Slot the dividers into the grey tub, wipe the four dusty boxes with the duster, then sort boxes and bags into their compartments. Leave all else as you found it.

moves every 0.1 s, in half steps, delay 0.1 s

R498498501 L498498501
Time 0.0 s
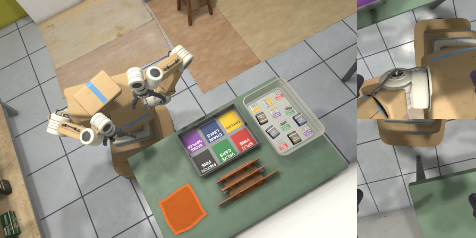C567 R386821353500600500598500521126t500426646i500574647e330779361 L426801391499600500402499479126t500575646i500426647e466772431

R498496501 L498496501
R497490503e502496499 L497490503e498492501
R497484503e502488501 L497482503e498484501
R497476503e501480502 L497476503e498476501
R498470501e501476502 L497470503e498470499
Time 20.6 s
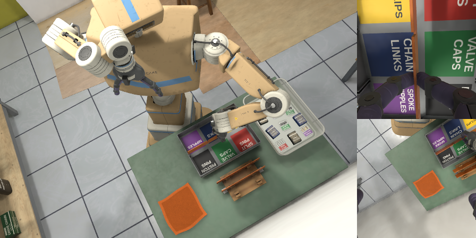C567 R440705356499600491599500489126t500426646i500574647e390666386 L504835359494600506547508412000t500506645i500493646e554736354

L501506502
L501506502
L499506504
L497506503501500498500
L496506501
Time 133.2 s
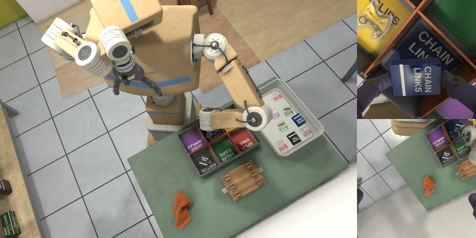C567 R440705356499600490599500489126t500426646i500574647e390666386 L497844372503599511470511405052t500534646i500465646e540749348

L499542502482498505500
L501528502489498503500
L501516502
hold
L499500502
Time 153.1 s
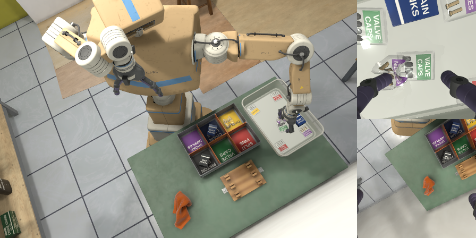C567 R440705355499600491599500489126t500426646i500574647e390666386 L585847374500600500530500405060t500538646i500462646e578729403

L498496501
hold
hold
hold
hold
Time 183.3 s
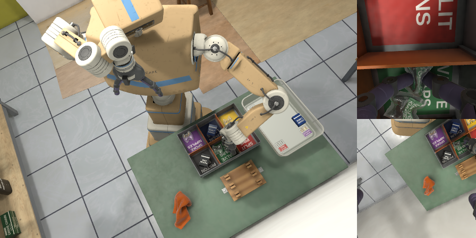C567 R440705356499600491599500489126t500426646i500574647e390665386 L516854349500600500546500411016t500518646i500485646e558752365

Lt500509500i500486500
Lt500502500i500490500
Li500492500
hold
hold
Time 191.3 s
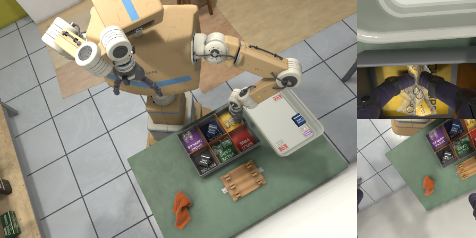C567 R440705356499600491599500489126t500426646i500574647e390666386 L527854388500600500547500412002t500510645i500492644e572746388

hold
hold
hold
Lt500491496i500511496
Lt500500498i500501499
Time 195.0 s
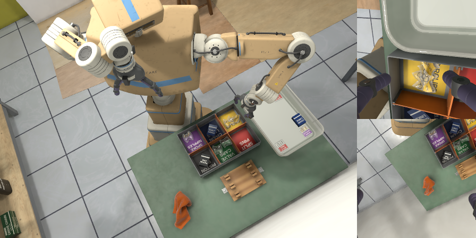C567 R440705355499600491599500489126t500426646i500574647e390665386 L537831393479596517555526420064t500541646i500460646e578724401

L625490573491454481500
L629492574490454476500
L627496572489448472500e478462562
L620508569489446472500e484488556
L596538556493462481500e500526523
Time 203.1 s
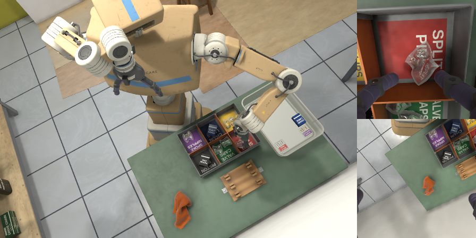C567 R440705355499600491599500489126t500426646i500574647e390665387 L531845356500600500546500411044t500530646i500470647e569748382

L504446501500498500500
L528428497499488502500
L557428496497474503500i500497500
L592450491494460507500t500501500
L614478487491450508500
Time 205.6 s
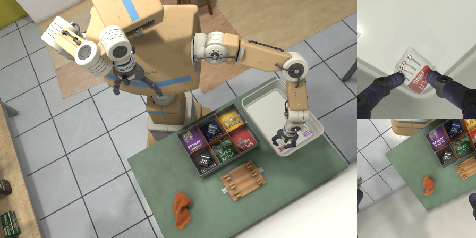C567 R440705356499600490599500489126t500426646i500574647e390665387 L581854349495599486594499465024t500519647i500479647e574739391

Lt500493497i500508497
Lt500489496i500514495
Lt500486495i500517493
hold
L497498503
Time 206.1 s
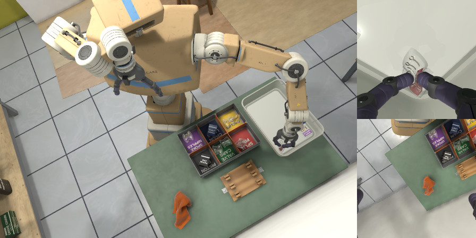C567 R440705355499600491599500489126t500426646i500574647e390665387 L581855349495599486594500465002t500508644i500490644e574740391

hold
L497490503
L497468503
L498438501t500492497
L495406503
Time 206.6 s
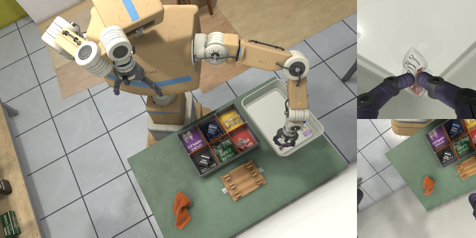C567 R440705355499600491599500489126t500426646i500574647e390665387 L581851349496599486594499465002t500509644i500490644e575738392

L481390507500504500500
L449400517504522499500i500511496
L418424525507540496500
L391462531510558493500
L378494536513568491500
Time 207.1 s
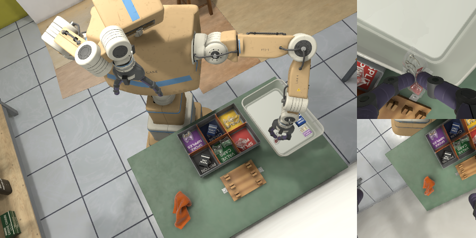C567 R440705356499600491599500489126t500426646i500574647e390665387 L569829353496599490586498448002t500508645i500490645e577720399

L378518536513574491500t500491496i500512495
L391534533512570493500
L416554526508546494500
L443568519503520497500
L470572512e484556477
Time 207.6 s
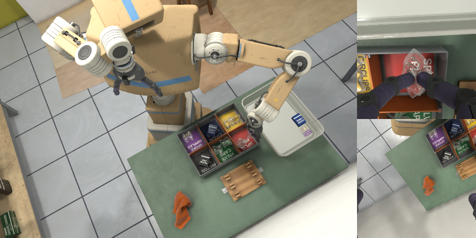C567 R440705355499600491599500489126t500426646i500574647e390665387 L543838361501600499547499412001t500508645i500490645e575734392

L488570507
L496560501500500500500
L497546503
L499522502
L499506504
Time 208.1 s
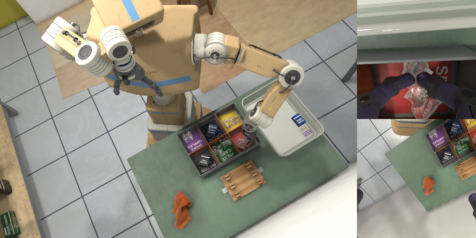C567 R440705356499600490599500489126t500426646i500574647e390665387 L541854362500600500546500411002t500508645i500490645e572746388

hold
hold
L498498501
hold
hold
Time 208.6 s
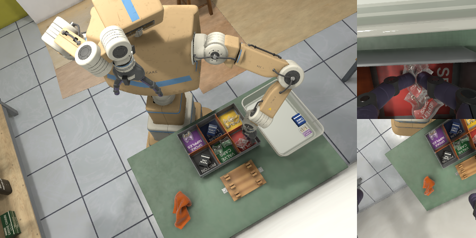C567 R440705356499600491599500489126t500426646i500574647e390665387 L541854362500600500547500411002t500509645i500491645e572746388

hold
hold
hold
hold
Lt500492497i500510496
Lt500502499i500500499
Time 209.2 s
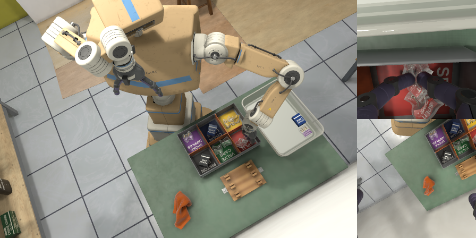C567 R440705356499600491599500489126t500426646i500574647e390665387 L541854362500600500547500412002t500509645i500491645e572746388

Lt500515501i500487502
Lt500521501i500480502
Lt500519501i500481502
Lt500513500
Lt500504500
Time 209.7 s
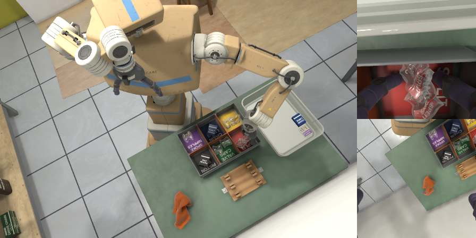C567 R440705356499600491599500489126t500426646i500574647e390665387 L541854362500600500547500412040t500530646i500473646e572746388

Lt500499500i500496500
L499496502
hold
hold
L498494501i500501500
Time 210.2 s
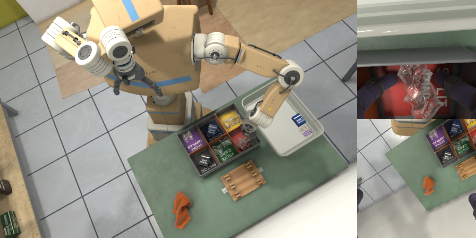C567 R440705356499600491599500489126t500426646i500574647e390665387 L541854362500600500547500412045t500530646i500469646e572746388

L498488501
L498478501
L497466503
L497458503
L499458502
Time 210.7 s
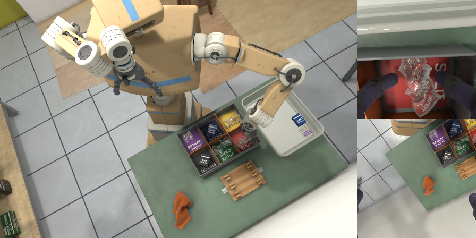C567 R440705356499600491599500489126t500426646i500574647e390665387 L540849362501600500547500412044t500530646i500470646e572744388

hold
L498490501
hold
hold
hold
hold
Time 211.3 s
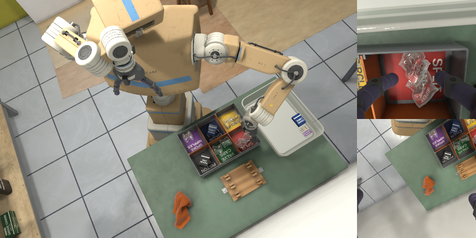C567 R440705355499600491599500489126t500426646i500574647e390665387 L541845361500600500547500411044t500530646i500470646e573741389

hold
hold
hold
hold
hold
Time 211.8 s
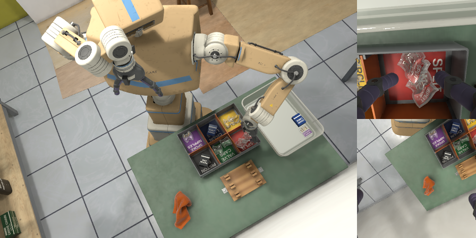C567 R440705356499600491599500489126t500426646i500574647e390665387 L541845362500600500547500412044t500530646i500470646e573741389

hold
L499470504t500510500i500490500
L503442503500502500500t500511500
L532428503501510498500i500491500
L569428507501520496500
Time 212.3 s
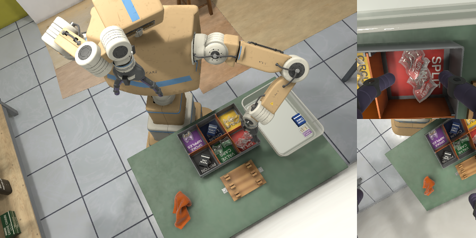C567 R440705355499600491599500489126t500426646i500574647e390665387 L541840362500600500546500411058t500538646i500464646e574738390

L603452511500530494500
L625478513500536492500
L637492514503540490500
L638492512503540490500
L637492514500542492500
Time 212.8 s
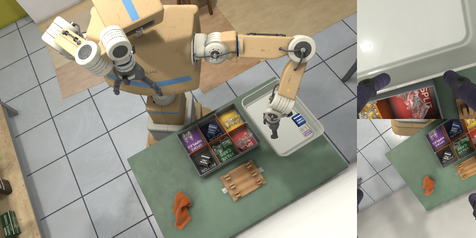C567 R440705356499600490599500489126t500426646i500574647e390665387 L568831363506600500522499402065t500541646i500460646e577721399

L637492514501542490500
L631500514499546487500
L621514512499548489500
L597542511500532492500
L566568508
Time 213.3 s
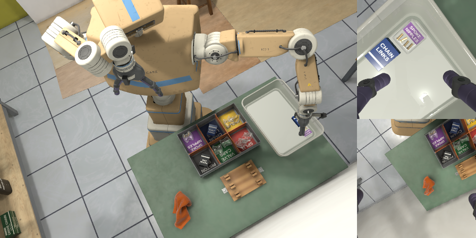C567 R440705356499600490599500489126t500426646i500574647e390665387 L602831365513599497483499401065t500541646i500460646e577718400

L532576505
L510564503
L495536503
L493512502
hold
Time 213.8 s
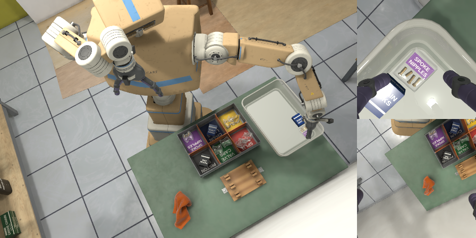C567 R440705355499600491599500489126t500426646i500574647e389665387 L612847366514599496478500403065t500541646i500460646e576734395

L498496501500502500500
hold
hold
hold
hold
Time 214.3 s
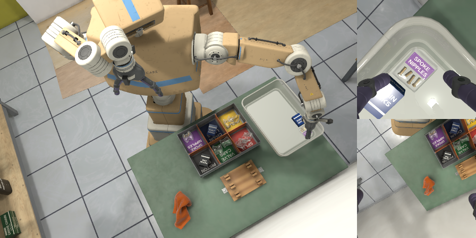C567 R440705355499600491599500489126t500426646i500574647e390665387 L612847366514599496477500403065t500541646i500460646e576734395

L497496503
L497502503t500492500i500508500
L496520505t500488500i500512500
L496534507t500488500i500512500
L495534505t500488500i500512500
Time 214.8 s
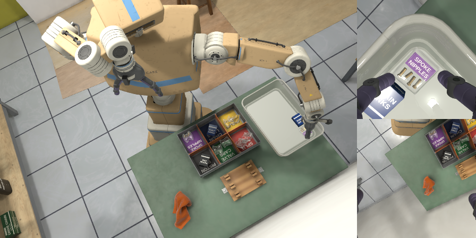C567 R440705356499600491599500489126t500426646i500574647e390665387 L612850366514599497477500403048t500532646i500468646e576736394

L497522503t500488500i500512500
L497508503t500488500i500512500
Lt500488500i500512500
Lt500494500i500511500
Lt500494500i500506500
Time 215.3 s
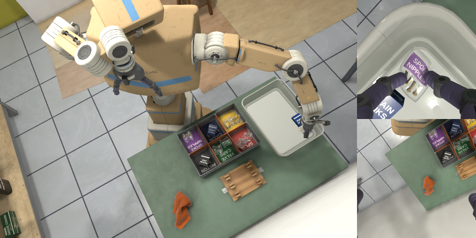C567 R440705356499600490599500489126t500426646i500574647e390665387 L612854367514599496477500403018t500516647i500482647e575741393

Lt500498499i500504499
Lt500493498i500508497
Lt500489495i500515494
Lt500486495i500518493
hold
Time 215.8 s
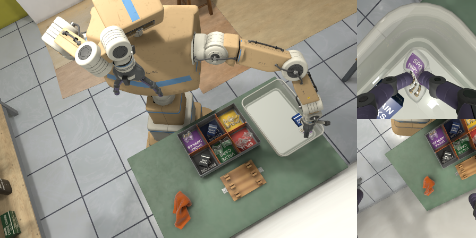C567 R440705355499600491599500489126t500426646i500574647e390665387 L612855367514599496477500403004t500510645i500489645e575741393

L497484503
L497460503
L495426503t500491496i500513494
L489396503
L468386501500496500500
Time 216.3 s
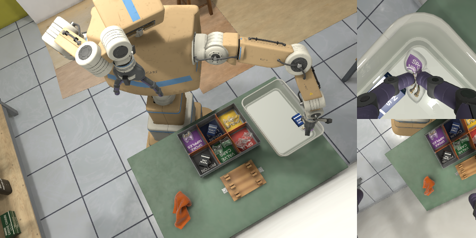C567 R440705355499600491599500489126t500426646i500574647e390665387 L611845367515599497477500403002t500509645i500490645e576734395

L432398497499490502500e502416536
L399430496499484504500e498444529
L376466496500480506500
L362490496500478506500
L358500495500478506500
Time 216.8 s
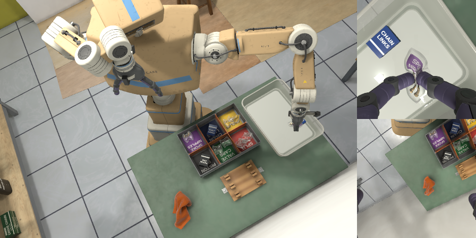C567 R440705356499600491599500489126t500426646i500574647e390665387 L590827366513599498488499401002t500509645i500490645e577714402

L354502494498478506500
L354504494500478506500
L356504494500478506500
L360502495500478506500
L358502495498478506500
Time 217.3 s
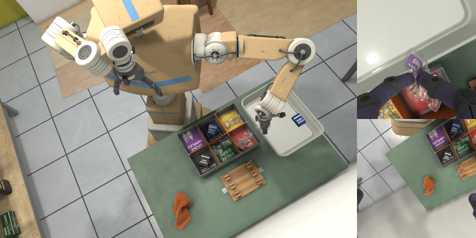C567 R440705356499600491599500489126t500426646i500574647e390665387 L553828365509600499508499400002t500509645i500490645e577724397

L358504495500476506500e462604414
L364504495500478506500e446576391
L375500494501480504500e434542375
L391498496499482502500e425516377
L384500498501482502500e403510373
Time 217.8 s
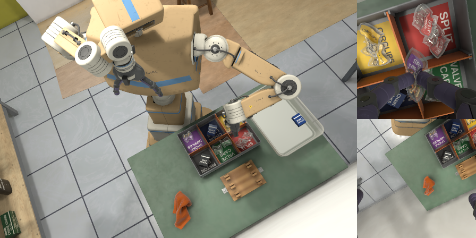C567 R440705355499600490599500489126t500426646i500574647e390665387 L520830363505600500525499403002t500509645i500490645e566744373

L370502498501480504500e375500369
L362506496501474504500e356488378
L366510497500472506500e353478404
L386530499500478506500e370484438
L413554500e404512471
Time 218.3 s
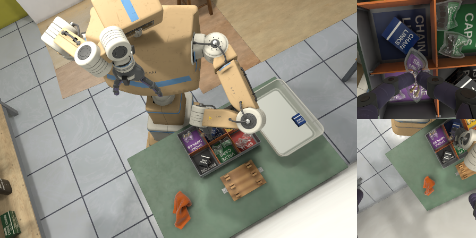C567 R440705355499600491599500489126t500426646i500574647e390665387 L487832362501600500544500410002t500509645i500490645e533743343

L444570501499496502500e446546499
L472576503e484564518
L491568504e506558524
L498560501
L499538502
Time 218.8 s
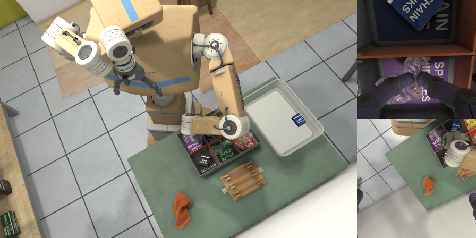C567 R440705356499600490599500489126t500426646i500574647e390665387 L477850362501600500547500412002t500509645i500490645e519753342

hold
hold
hold
hold
Lt500495497i500509496
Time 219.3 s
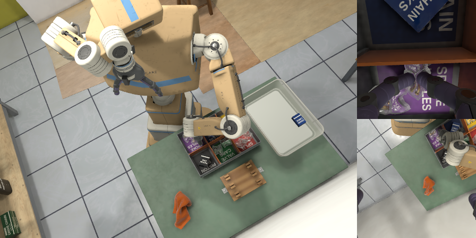C567 R440705356499600490599500489126t500426646i500574647e390665387 L477854362500600500547500412002t500509645i500490645e520757343

L497498503t500507500i500496500
Lt500519501i500483501
Lt500520501i500480502
Lt500515501i500482502
Lt500506500i500487501
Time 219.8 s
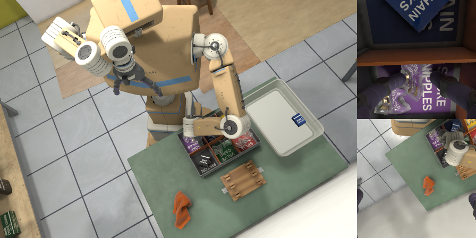C567 R440705356499600491599500489126t500426646i500574647e390665387 L477854362500600500547500412034t500527646i500477646e520757343

Li500490500
Li500492500
Li500499500
Li500504500
L499496502i500505500
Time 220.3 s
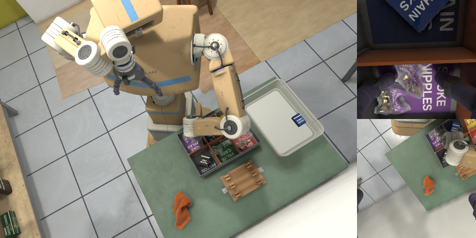C567 R440705356499600491599500489126t500426646i500574647e390665387 L477854362500600500547500412048t500530646i500466646e520757343

L499494502
L499484502
L498472501
L498462501
L498456501
